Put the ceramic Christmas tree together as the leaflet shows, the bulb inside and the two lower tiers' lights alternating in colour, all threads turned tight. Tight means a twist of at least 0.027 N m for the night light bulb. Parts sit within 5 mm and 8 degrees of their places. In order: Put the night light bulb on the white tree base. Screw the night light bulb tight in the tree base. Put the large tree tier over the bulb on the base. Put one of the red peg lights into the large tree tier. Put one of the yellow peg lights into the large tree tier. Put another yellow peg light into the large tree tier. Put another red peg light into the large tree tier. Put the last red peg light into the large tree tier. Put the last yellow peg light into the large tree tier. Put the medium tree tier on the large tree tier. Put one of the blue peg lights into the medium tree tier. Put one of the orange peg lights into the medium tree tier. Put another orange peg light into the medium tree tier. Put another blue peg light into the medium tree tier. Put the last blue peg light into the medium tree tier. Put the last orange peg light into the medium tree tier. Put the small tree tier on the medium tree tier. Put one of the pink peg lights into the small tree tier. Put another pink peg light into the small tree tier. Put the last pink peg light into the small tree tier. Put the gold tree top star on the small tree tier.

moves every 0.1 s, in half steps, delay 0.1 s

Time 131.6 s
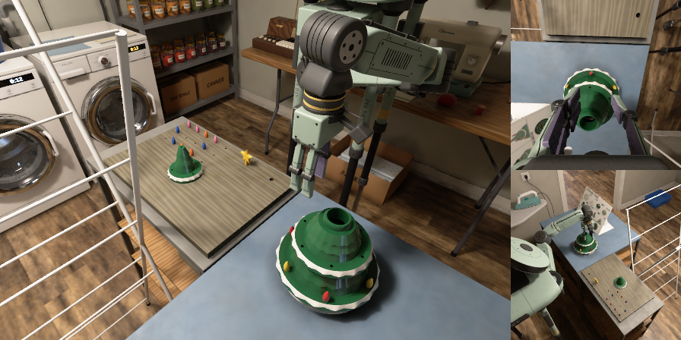C539 R528594363501600499568501574048e597564413

R436512591502526500500e493504494
R433516592502528500500e488504491
R434518588502528500500e482504488
R432520590502530500500e475504484
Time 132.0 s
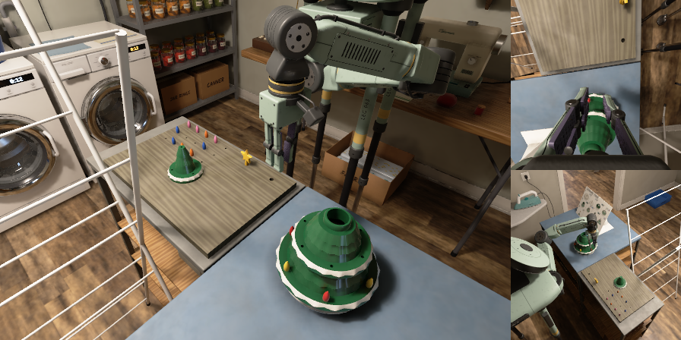C539 R515597382500600499580500559024e596564413

R434522590502530500500e471504484
R433522592502532500500e463506480
R434524588502532500500e458506479
R436526589502532500500e452504477
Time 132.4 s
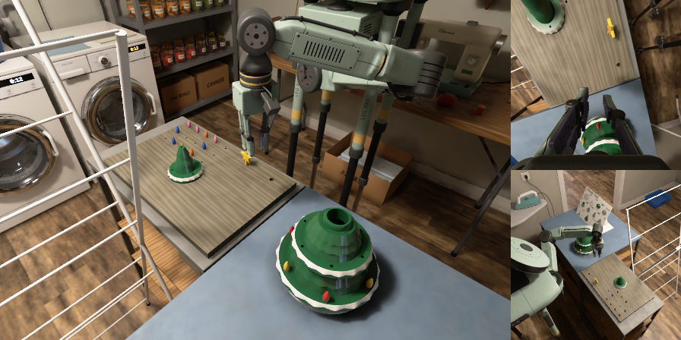C539 R502601401500600499591500540024e590564409

R436528587502530500500e445504478
R436530589502530502500e437504478
R434532586502530502500e431504479
R437532583502528500500e426502482
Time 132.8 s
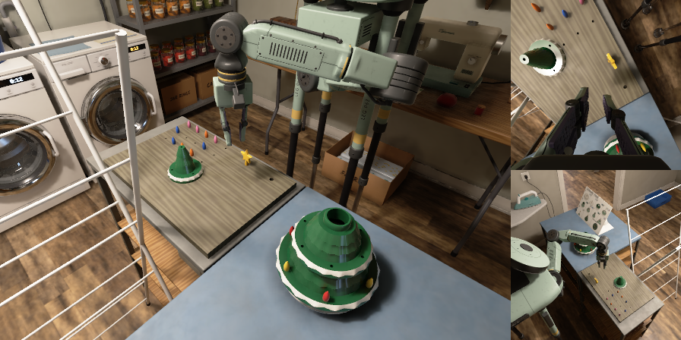C539 R489608419500600499598500520024e578565405

R437536585502526500500e419502485
R436540587500526500500e413504487
R439540585500524502500e412504491
R442544582502522502500e413508496
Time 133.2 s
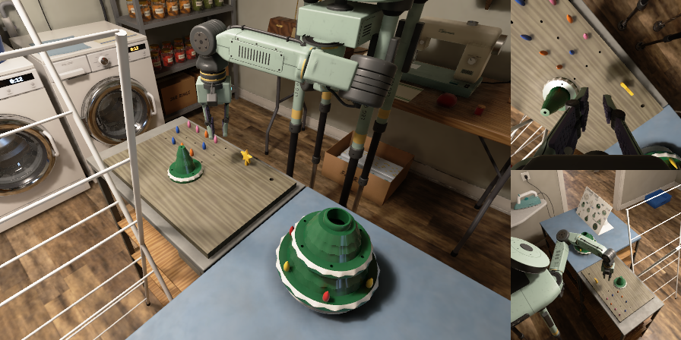C539 R476615437501600499600499500024e561565402

R442550580502520500500e410512499
R445556574502516500500e411516503
R458556554500510502500
R474552535
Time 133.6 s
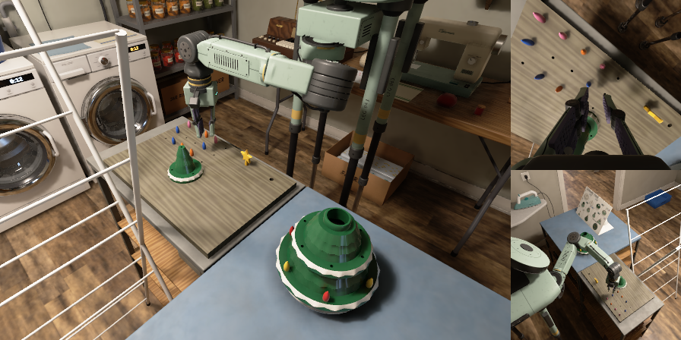C539 R465626453501600500599499487024e542567402

R488532516
hold
hold
hold
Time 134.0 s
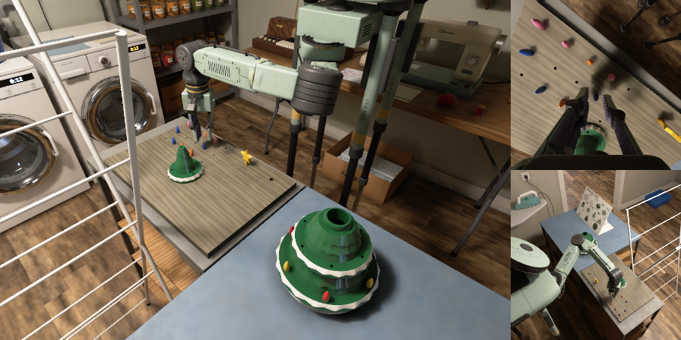C539 R463631456500600499599500487024e535570403

hold
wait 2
R498516500
R498528498
R500534498
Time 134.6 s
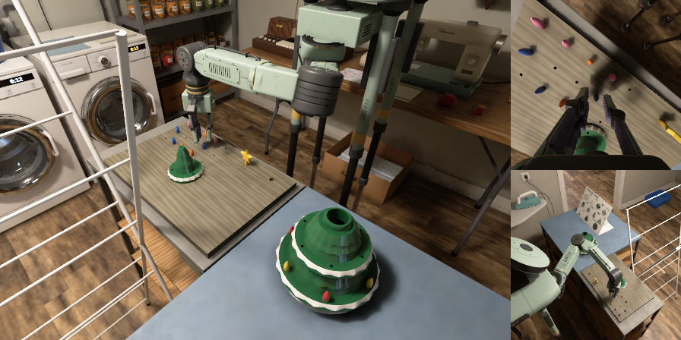C539 R462633456500600500599500487024e535570402

R502526500e498510498
R500516500e498504500
R500508500500500500482e500498500
hold
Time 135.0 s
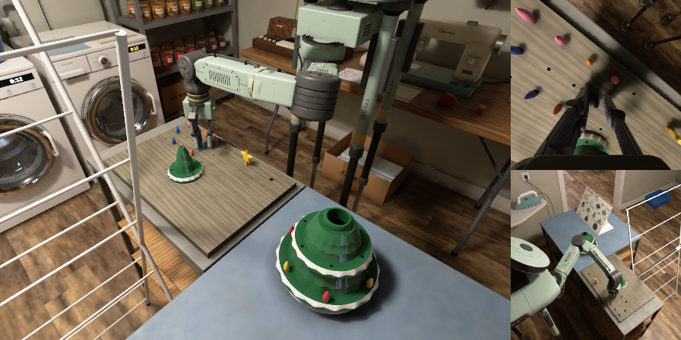C539 R462638456500600500599500487024e535573402

R500502500
hold
hold
hold
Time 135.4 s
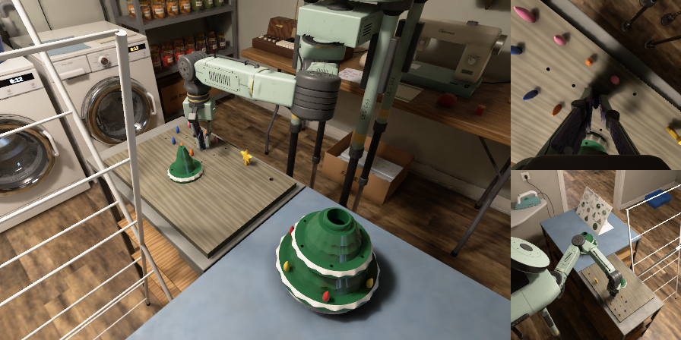C539 R463638456500600500599500487011e535572402

hold
R500476500
R505452495
R520438474500498500500
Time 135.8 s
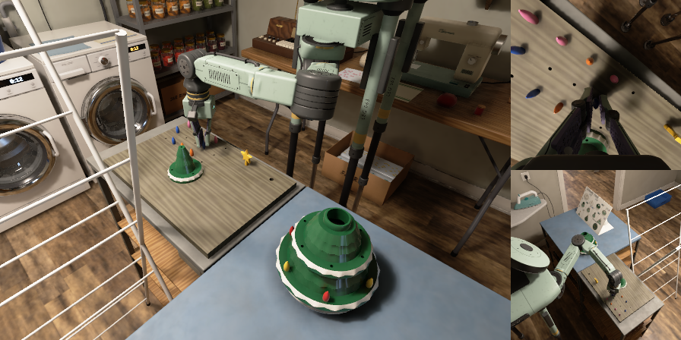C539 R463635455500600500599500487010e535572402

R536434446500494500500e566474498
R548438427502490500500e589480497
R556448418500488498500e595488498
R562454413500488498500e596494502
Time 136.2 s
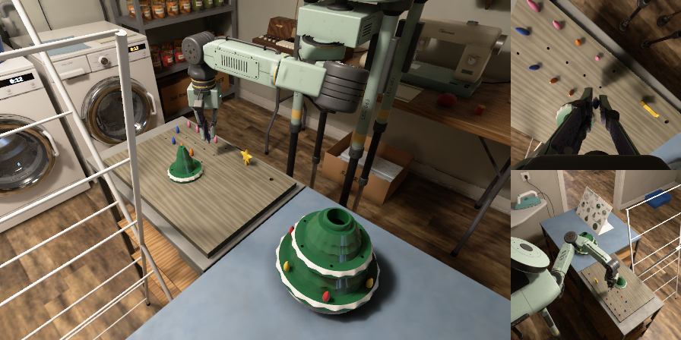C539 R470622444499600500600501491010e547567401

R562458411500486498500e593496506
R562462409498484498500e586502508
R562466409498484498500e581500513
R563468407500484498500e576502516
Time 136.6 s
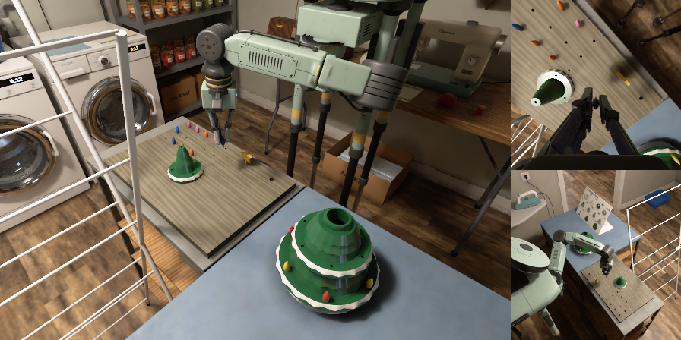C539 R483614425499600500600501502010e567567402

R563470407500484500500e570500519
R565472406498482500500e566506518
R564474409498484500500e555504518
R563478407498484498500e552484525
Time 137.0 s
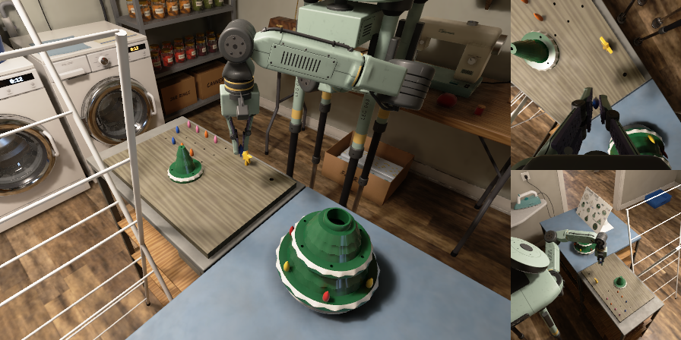C539 R496607406499600500599501514010e583568405

R565478406498484498500e548468533
R566480404498484500500e541474529
R566482404498484500500e533492519
R566486402500484500500e523506509
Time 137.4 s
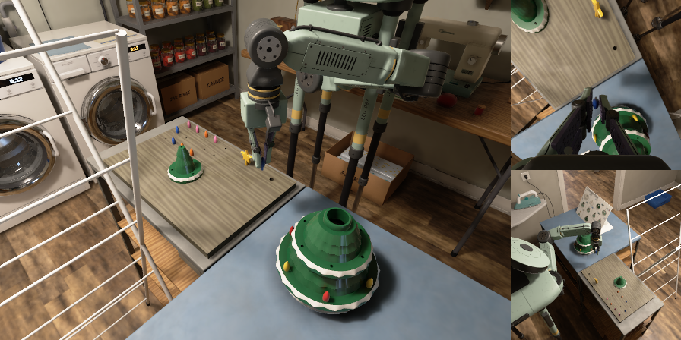C539 R509603387499600500597500524010e592565411

R565492406500486500500e515506505
R565498406498488500500e511506504
R562506409498492498500e506508501
R551522425498494498500e505516497
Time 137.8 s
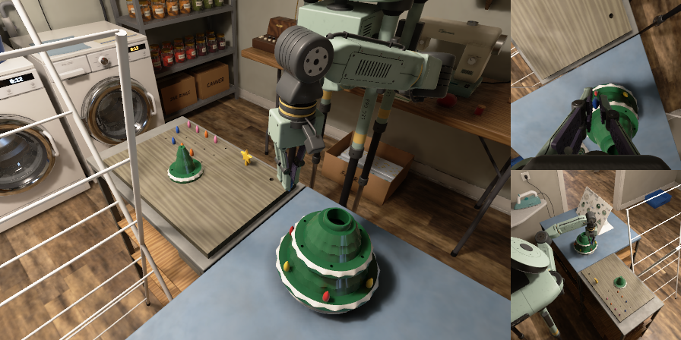C539 R522601367499600501594500534010e596566412

R534534448e503520495
R516528473e504512499
Re502506500
hold
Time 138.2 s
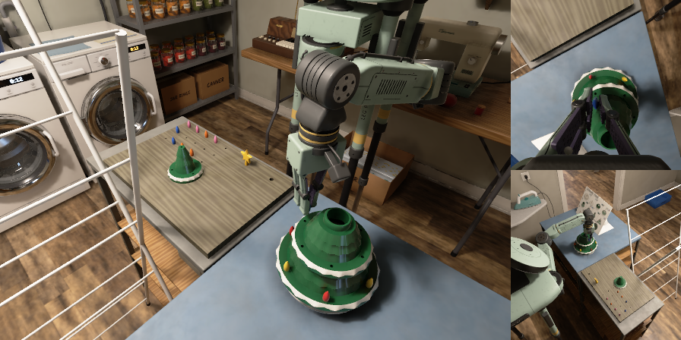C539 R529606357500600501593500535010e597569411

hold
hold
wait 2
R500518500
R500536498
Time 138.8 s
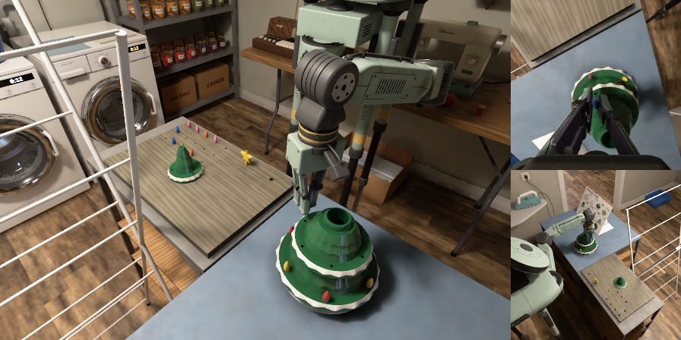C539 R528606358500600500594500535010e597569411

R500542498
R500532498
R500518500
hold
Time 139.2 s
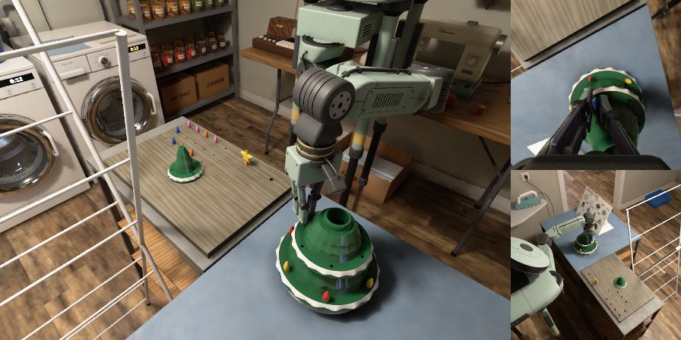C539 R528613357500600500594500535010e598573411

hold
R500502500500500500510
R500502500500500500506
hold
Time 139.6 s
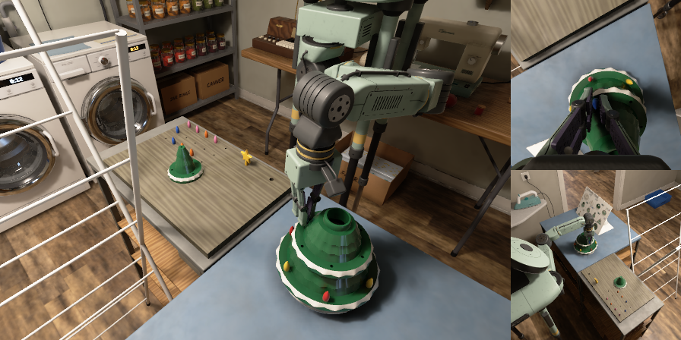C539 R528614357500600500594500535011e598574411

hold
hold
hold
R500476502e497482503
R496456507e495472505
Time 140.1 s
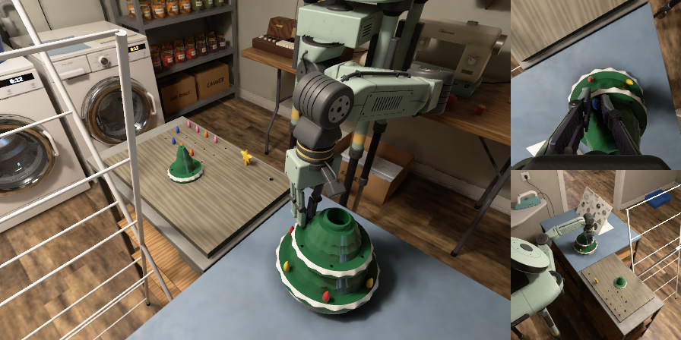C539 R528615357500600500594500535017e598574411

R480448528500504500500e493470505
R462460553500510500507e497478505
R447476575500516500500e495484503
R438488587500520500500e490490498
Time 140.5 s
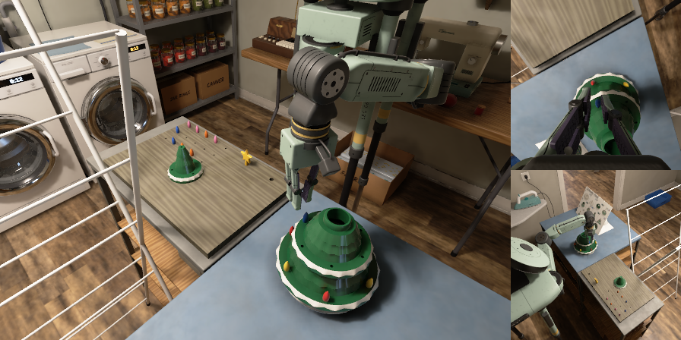C539 R525606363500600500595500532017e597568412

R434500590500524500500e483496492
R432506590502528500500e476496489
R429510591502530500500e470498485
R425512590502532500500e463498482
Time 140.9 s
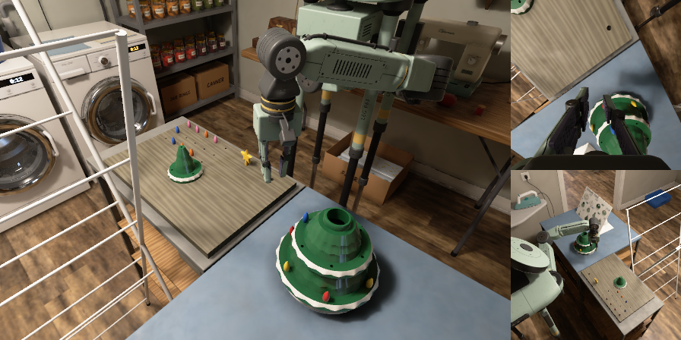C539 R512605381500600499599500517024e594567411

R426516588502532500500e454502478
R427518585502532500500e446504476
R425520582502534500500e440506475
R423522582502534502500e431504477
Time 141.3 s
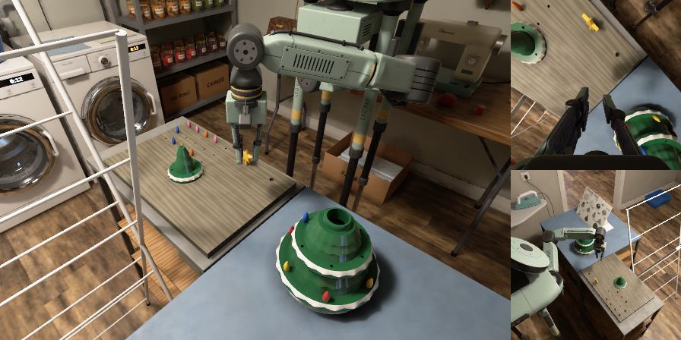C539 R497608400500600499600499494024e585566407

R423524582502534502500e427504478
R423526582500532500500e418504480
R422528579500532500500e412504483
R422532577500530500500e409508487
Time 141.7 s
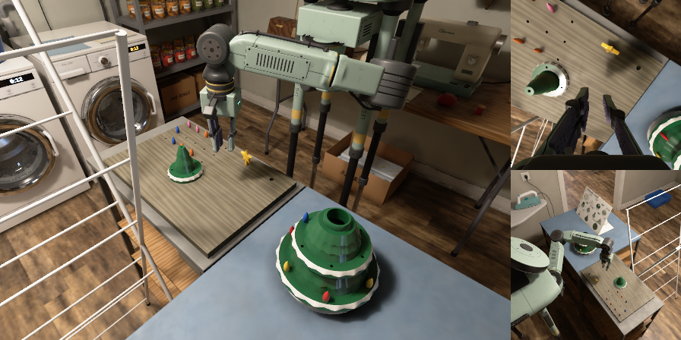C539 R482612417500600500596500470024e569567402

R423534573502528502500e408510492
R423538573502526502500e404510498
R419544571502522502500e403514502
R427548562500518502500e409518505
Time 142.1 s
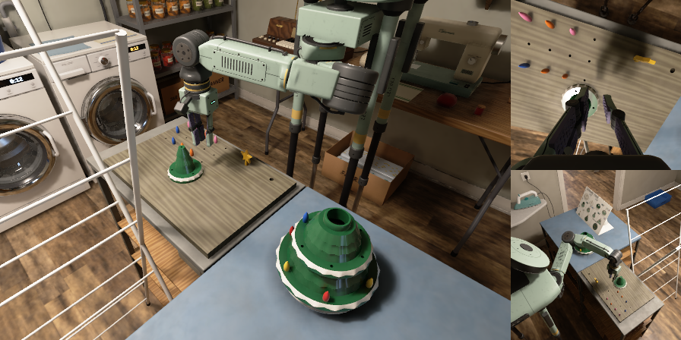C539 R466620433500600500587500451024e549568401

R442552549500512502500e427524505
R461550530500506500500e450524504
R481532512e477516501
hold
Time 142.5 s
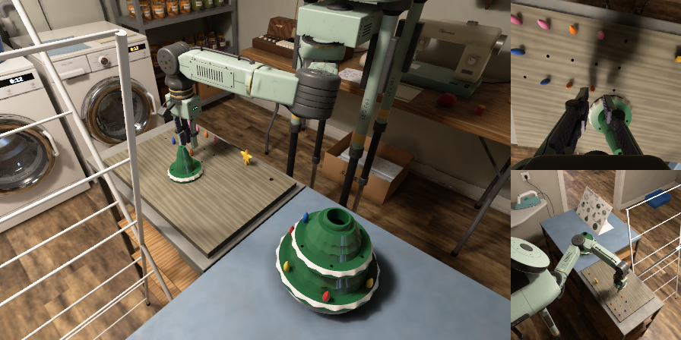C539 R454630443501600500582499443024e534572402

R500500500
hold
R500500500
hold
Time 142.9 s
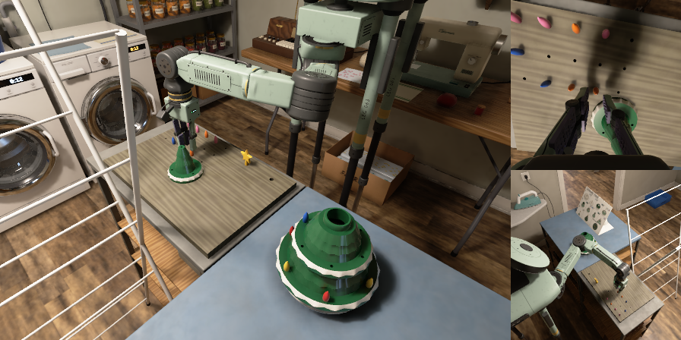C539 R453632444500600500582500443024e533573402

hold
R500514500
R500528500
R500532500
R500526500
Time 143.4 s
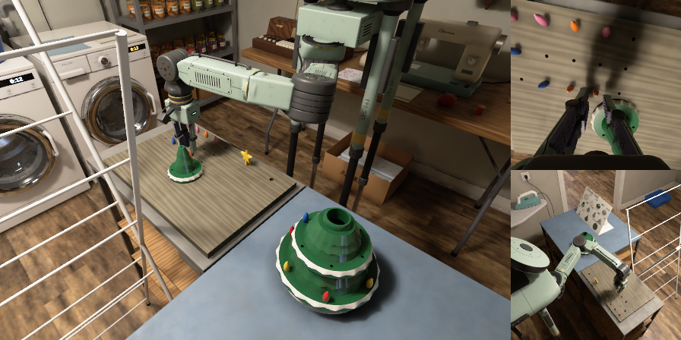C539 R453634444500600500582500443024e533575402

R500516500
R500506500500500502483
R500502500
R500502498
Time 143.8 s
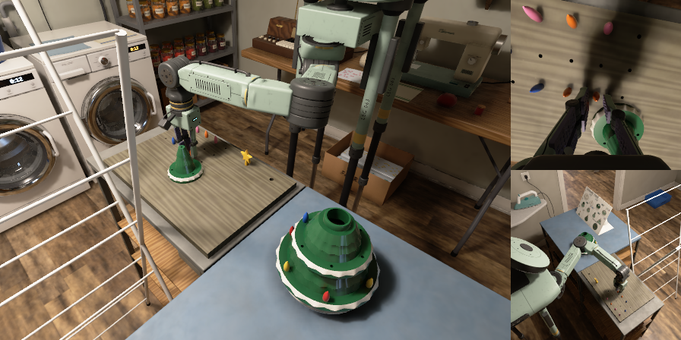C539 R453638444500600500582500443024e533577401

hold
hold
hold
hold
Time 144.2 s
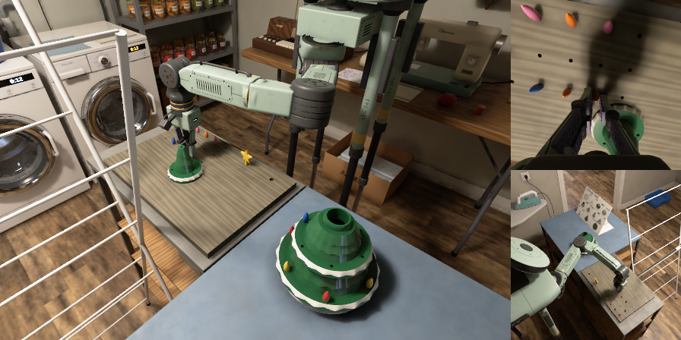C539 R453638444500600500582500443011e533577401

hold
R500476500e503482503
R503452497e507468506
R516426485500494500500
R529420469500486498500
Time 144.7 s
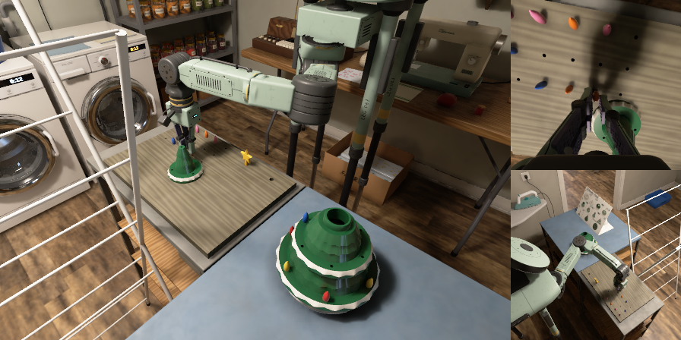C539 R453633443499600500582500443010e534574402

R545418452500478498500
R555424442500474498500e571464501
R563432434500470500500e583466503
R568438429500466500500e587470506
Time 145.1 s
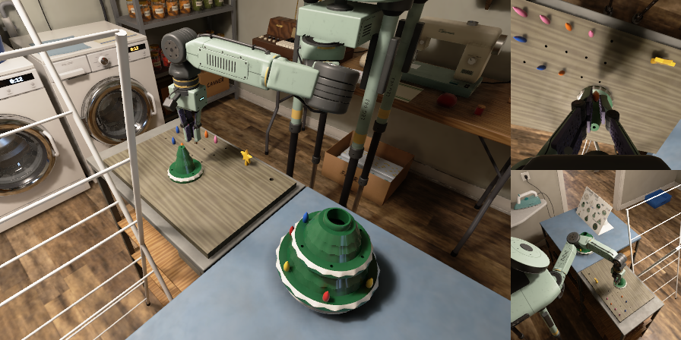C539 R461617435500600500589500455010e545567402

R568448429500462498500e582478509
R571450425500460498500e581480513
R571454425500460498500e577484514
R569460427500460498500e570484517
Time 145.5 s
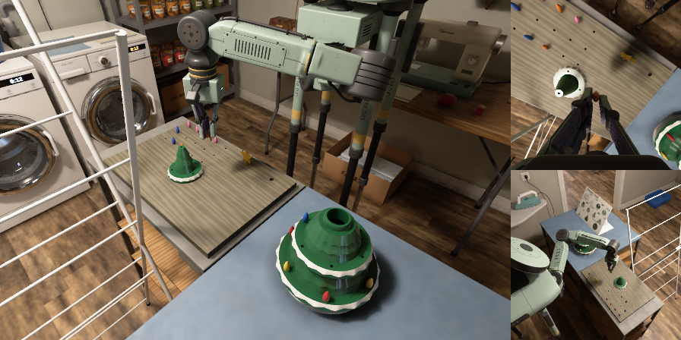C539 R475605420499600500598501480010e563562403

R566466430500460498500e564488518
R566468432500460500500e559488521
R564468432498460500500e555486522
R564472432498460498500e549488521
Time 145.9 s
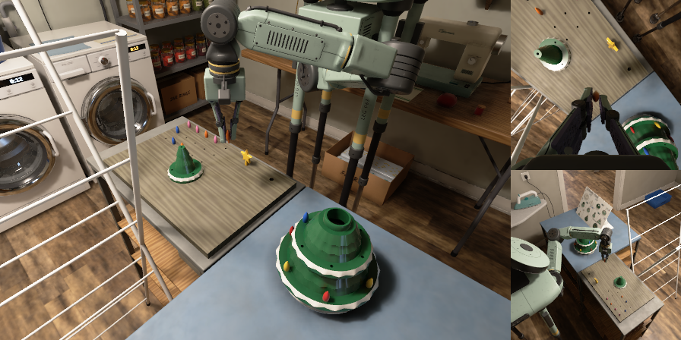C539 R489598405499600501600501508010e577559407

R561476433500460498500e543490519
R564478432500460500500e541490521
R563480434498462500500e537490520
R566480430498460500500e533490519
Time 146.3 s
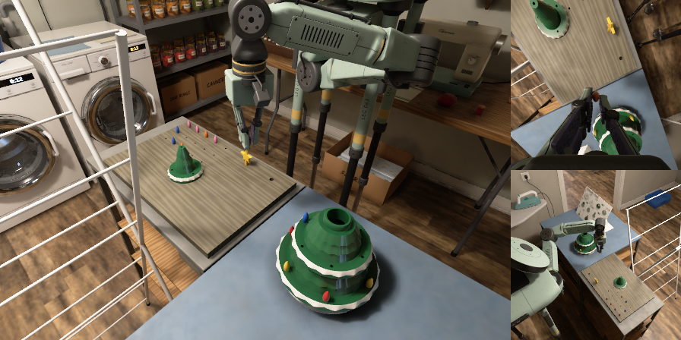C539 R502592391499600501593500536010e586557411

R566482430500460500500e527490518
R568484429500460500500e523494515
R568486429498460498500e518494512
R569488427498460498500e514496509
